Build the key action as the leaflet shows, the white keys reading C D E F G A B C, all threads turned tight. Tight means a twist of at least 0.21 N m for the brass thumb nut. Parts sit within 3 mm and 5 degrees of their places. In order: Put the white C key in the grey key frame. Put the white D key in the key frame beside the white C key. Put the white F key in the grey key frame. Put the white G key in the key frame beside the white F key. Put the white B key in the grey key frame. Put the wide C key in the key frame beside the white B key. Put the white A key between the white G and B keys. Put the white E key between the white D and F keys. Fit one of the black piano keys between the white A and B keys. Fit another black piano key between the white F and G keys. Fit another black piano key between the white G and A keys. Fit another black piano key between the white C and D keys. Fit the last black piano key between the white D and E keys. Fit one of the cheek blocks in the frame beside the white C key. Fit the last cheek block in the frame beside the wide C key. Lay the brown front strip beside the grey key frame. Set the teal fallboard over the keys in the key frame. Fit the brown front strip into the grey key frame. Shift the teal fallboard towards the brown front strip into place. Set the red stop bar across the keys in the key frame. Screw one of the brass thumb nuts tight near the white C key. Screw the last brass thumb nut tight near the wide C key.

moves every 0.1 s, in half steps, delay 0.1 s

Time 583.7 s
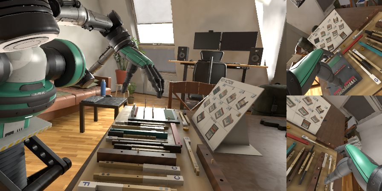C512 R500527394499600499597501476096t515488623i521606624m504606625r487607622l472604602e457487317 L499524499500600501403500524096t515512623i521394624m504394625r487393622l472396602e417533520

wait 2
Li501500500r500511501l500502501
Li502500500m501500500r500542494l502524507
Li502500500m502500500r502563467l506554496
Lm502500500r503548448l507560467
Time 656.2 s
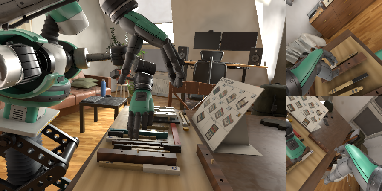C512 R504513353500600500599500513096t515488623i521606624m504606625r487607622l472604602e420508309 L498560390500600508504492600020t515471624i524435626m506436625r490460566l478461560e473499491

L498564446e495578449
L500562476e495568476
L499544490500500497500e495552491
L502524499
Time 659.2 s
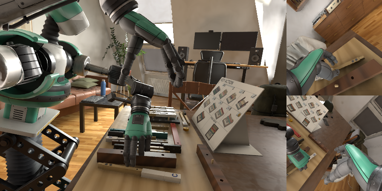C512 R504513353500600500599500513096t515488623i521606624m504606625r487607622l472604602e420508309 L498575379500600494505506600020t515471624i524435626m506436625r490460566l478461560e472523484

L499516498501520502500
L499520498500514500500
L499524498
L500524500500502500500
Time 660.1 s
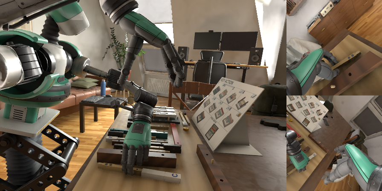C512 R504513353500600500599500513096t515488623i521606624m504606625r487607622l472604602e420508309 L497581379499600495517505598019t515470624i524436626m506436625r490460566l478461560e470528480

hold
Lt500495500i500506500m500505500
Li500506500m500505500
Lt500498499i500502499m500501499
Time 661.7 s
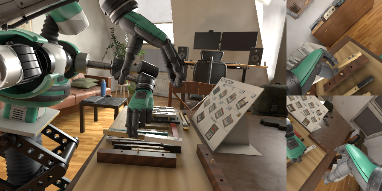C512 R504513353500600500599500513096t515488623i521606624m504606625r487607622l472604602e420508309 L499557394500600494516506599008t515465624i524442626m506441625r490459557l479460552e473515493

L518502649501496502500e472510626
L516502648e461510619
L517502647501498502500r499499499l500499499e453510610
L518502649501496502500e446508603
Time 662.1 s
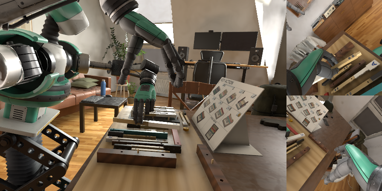C512 R504513353500600500599500513096t515488623i521606624m504606625r487607622l472604602e420508309 L502557423500600494514505599008t515465624i524442626m506441625r490459557l478459551e468517518

L518502649e443506595
L517502650501496502500e439502585
L518502649e438502575
L518502649501498502500e438500565
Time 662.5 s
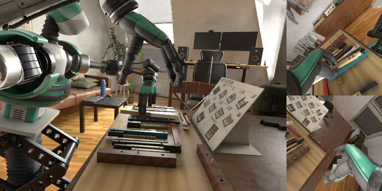C512 R504513353500600500599500513096t515488623i521606624m504606625r487607622l472604602e420508309 L505557453501600494510505599008t515465624i524442626m506441625r490458556l478458551e457518537

L518502649501496502500e441498557
L518502649e446494547
L520502650501496502500
L520502650
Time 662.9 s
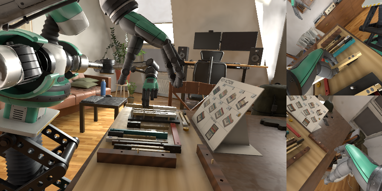C512 R504513353500600500599500513096t515488623i521606624m504606625r487607622l472604602e420508309 L508557482501600495509505599008t515465624i524442626m506441625r490458556l478458551e444518549

L517502650501496502500
L518502649e472492517
L518502649501496502500e485490510
L520502647e494488502
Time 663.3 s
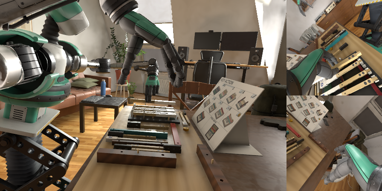C512 R504513353500600500599500513096t515488623i521606624m504606625r487607622l472604602e420508309 L512557512500600494506506600008t515465624i524442626m506441625r490458556l478458551e437517555

L518504641503496500500
L515510623
L512524599
L508534564e518502487
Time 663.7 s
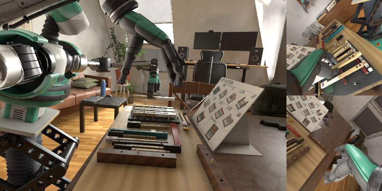C512 R504513353500600500599500513096t515488623i521606624m504606625r487607622l472604602e420508309 L514558538501600495504505600008t515465624i524442626m506441625r490458556l478458551e437516554

L505540533e509502492
L501532510
L500518503500498500500
hold
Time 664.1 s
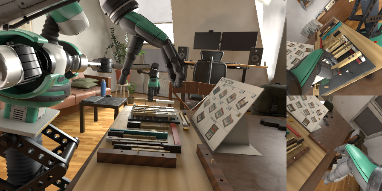C512 R504513353500600500599500513096t515488623i521606624m504606625r487607622l472604602e420508309 L515565544500600495504505600008t515465624i524442626m506441625r490458556l478458551e440516553

hold
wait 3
L497500500
hold
hold
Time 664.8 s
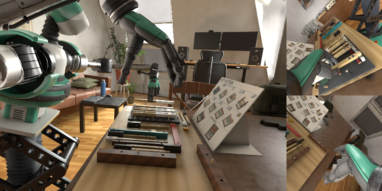C512 R504513353500600500599500513096t515488623i521606624m504606625r487607622l472604602e420508309 L515565544500600495503505600008t515465624i524442626m506441625r490458556l478458551e440517553

hold
L500502500
L498506501
L497508500500498500500
L497510500503496500500
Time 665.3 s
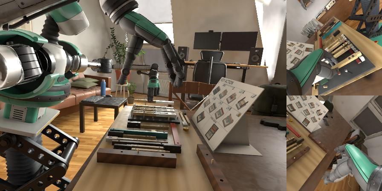C512 R504513353500600500599500513096t515488623i521606624m504606625r487607622l472604602e420508309 L515566544500600495503505600008t515465624i524442626m506441625r490458556l478458551e440517553

L497510500503496500500
L497510500500496500500
L500510500
L500510500
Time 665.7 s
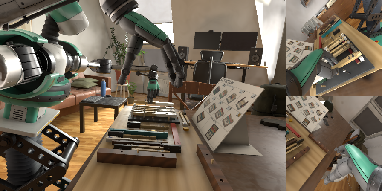C512 R504513353500600500599500513096t515488623i521606624m504606625r487607622l472604602e420508309 L514568544500600496500504600008t515465624i524442626m506441625r490458556l478458551e438518554

L500510500
L500510500
hold
L499502498
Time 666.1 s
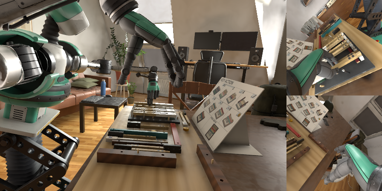C512 R504513353500600500599500513096t515488623i521606624m504606625r487607622l472604602e420508309 L514570544500600495500505600008t515465624i524442626m506441625r490458556l478458551e438519554

hold
hold
hold
Lt501496499i499503499m500502499
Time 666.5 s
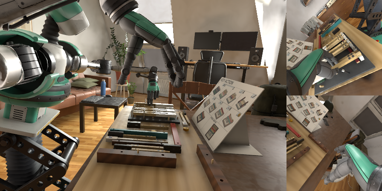C512 R504513353500600500599500513096t515488623i521606624m504606625r487607622l472604602e420508309 L514571544500600496500504600008t515465624i524442626m506441625r490458556l478458551e438519554

Lt501500500i500501500m500501500
Lt500501500i500499500m500499500
Lt500501500i500498500m500498500
Lt500502500i500497500m500497500
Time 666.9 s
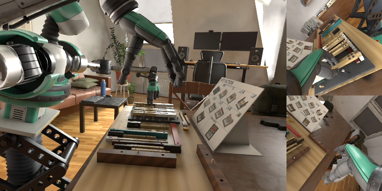C512 R504513353500600500599500513096t515488623i521606624m504606625r487607622l472604602e420508309 L514571544500600495500505600011t515467625i524441626m506440625r490458556l478458551e438519554

hold
Li500497500m500499500r500502503l500501501
Lr500502506l501502505
Li500499500l500501504
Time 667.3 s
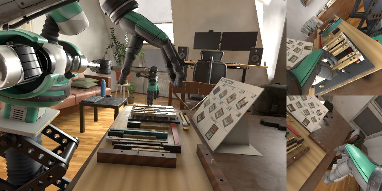C512 R504513353500600500599500513096t515488623i521606624m504606625r487607622l472604602e420508309 L514571544500600495500505600016t515468624i524438626m506438625r490459558l478459552e438519554

Ll500501503
Lr500500502l501502503
L500498500r500500502l501501503
L500488500r500500502
L500470500r500500502l500500502
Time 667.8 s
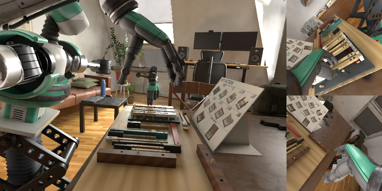C512 R504513353500600500599500513096t515488623i521606624m504606625r487607622l472604602e420508309 L514570544500600496500504600016t515469624i524437626m506438625r490460563l479461558e438519554

L498452489500492500500r500500502
L496438469500476500500l500500501
L494446444501458502500
L491470423500442500500
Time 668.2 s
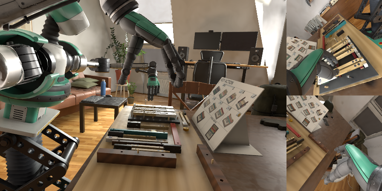C512 R504513353500600500599500513096t515488623i521606624m504606625r487607622l472604602e420508309 L514561540501600496489504599016t515469624i524437626m506438625r490460566l478462559e435516556

L489492409500430500500
L488500401499424498500
L487500400499422498500e442482519
L487502400497424500500
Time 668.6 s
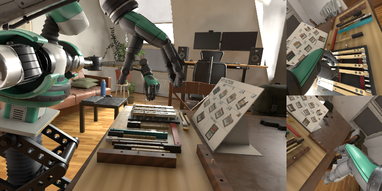C512 R504513353500600500599500513096t515488623i521606624m504606625r487607622l472604602e420508309 L513559522502600498445503583016t515469624i524437626m506438625r490460566l478461559e421515561

L488500401497426500500
L489500403499428498500
L488500404499428498500
L489500403500426500500
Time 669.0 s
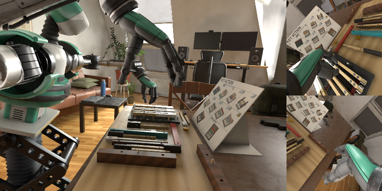C512 R504513353500600500599500513096t515488623i521606624m504606625r487607622l472604602e420508309 L511559503503600499411503546016t515469624i524437626m506438625r490460566l478461559e418513563

L491500402500422500500
L494498399502420499500
L492498400502420499500e633508421
L492498400502422499500e639506397
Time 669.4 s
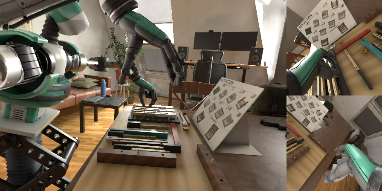C512 R504513353500600500599500513096t515488623i521606624m504606625r487607622l472604602e420508309 L509559483504600500400504494016t515469624i524437626m506438625r490460566l478461559e434515556

L492500400502420499500e633508376
L491502399503420500500e622496356
L491500399501420502500e602470347
L490500400503422500500e580442342
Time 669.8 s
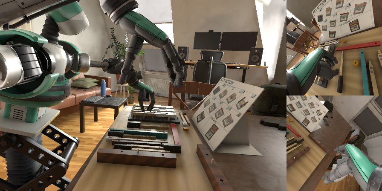C512 R504513353500600500599500513096t515488623i521606624m504606625r487607622l472604602e420508309 L508558463504600502418504444016t515469624i524437626m506438625r490460566l478461559e460515534

L491500402503422500500e556420339
L492498403503420500500e532416336
L491502404500422500500e512438341
L492514409500428500500e498474355
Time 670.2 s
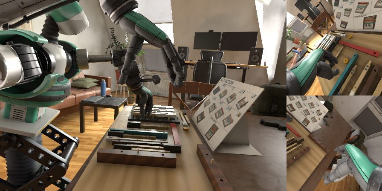C512 R504513353500600500599500513096t515488623i521606624m504606625r487607622l472604602e420508309 L506559443502600505459505409016t515469624i524437626m506438625r490460566l478461559e472502502

L492532422499440498500e491502380
L496556447499460498500e494538420
L499568472499478498500e497556457
L499562490e501556486
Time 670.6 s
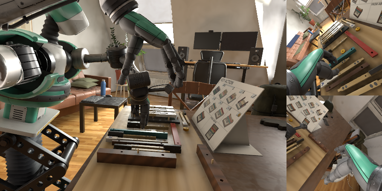C512 R504513353500600500599500513096t515488623i521606624m504606625r487607622l472604602e420508309 L505567429500600505494505400016t515469624i524437626m506438625r490460566l478461559e472501477

L499542498e502540496
L498520501e501518504
hold
hold
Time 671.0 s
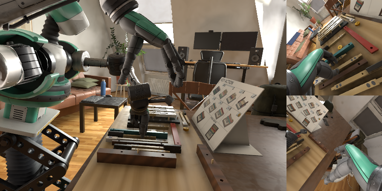C512 R504513353500600500599500513096t515488623i521606624m504606625r487607622l472604602e420508309 L505574429500600505496505400016t515469624i524437626m506438625r490460566l478461559e472509475

hold
L503512500498498501500
L504524499e499524496
L503532500e499532496
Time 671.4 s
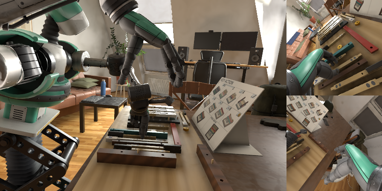C512 R504513353500600500599500513096t515488623i521606624m504606625r487607622l472604602e420508309 L505576429500600505497505400016t515469624i524437626m506438625r490460566l478461559e472510475

L500528500e499528496
L500518500500500500500
hold
hold
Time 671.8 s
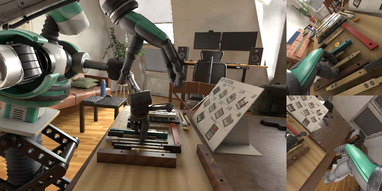C512 R504513353500600500599500513096t515488623i521606624m504606625r487607622l472604602e420508309 L505581429499600505497505400016t515468624i524437626m506438625r490460566l478461559e471515474

hold
Lt500495500i500506500m500505500
hold
Lt500495500i500507499m500505500
Lt500498499i499503499m500501499
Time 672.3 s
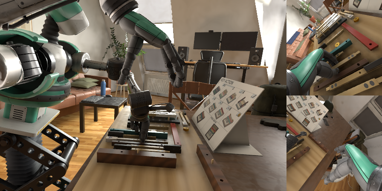C512 R504513353500600500599500513096t515488623i521606624m504606625r487607622l472604602e420508309 L505581429499600505497505400010t515466625i524441626m506441626r490460566l478461559e471515474

Lt500493497i499504498m500502498r500500499l501499499
Lt501489496i499504498m500503498r500500497l501499497
L498488501t501490497
L498470501r500500497l501500497e503474500
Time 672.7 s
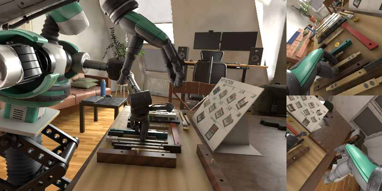C512 R504513353500600500599500513096t515488623i521606624m504606625r487607622l472604602e420508309 L505581429499600505497505400009t515465624i524442625m506441625r490460564l479461557e471515474

L500438503i499505499r500500497e503444503
L500406506500504500500l500500498e501416504
L501398523501518502500r500499497l500500498e501414534
L502416548501540502500e504434571
